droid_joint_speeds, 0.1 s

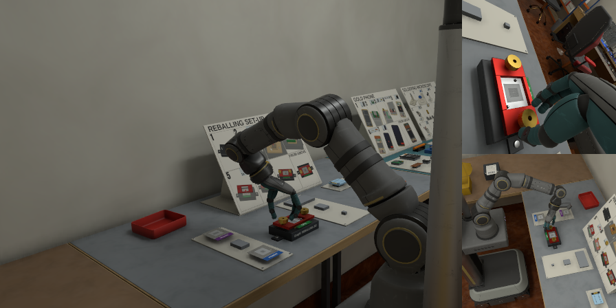R joints -10 35 -20 82 -15 90 135, 451 -114 60, 0 0 -100, -78 -63 0, 32, tips 13 16 105, 18 61 106, 3 61 105. Torso joints 390. Base. Camera -260 732 487, 71 -67 -23, -69 -72 -5

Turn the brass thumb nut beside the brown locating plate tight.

[-0.14, -0.79, 0.11, 1.06, -0.85, -1.20, -1.10, 0.60, 0.000, 0.000, 0.000, 0.000, 0.000, 0.000, 0.000, 0.000, 0.000, 0.000, 0.000, 0.000, 0.00]
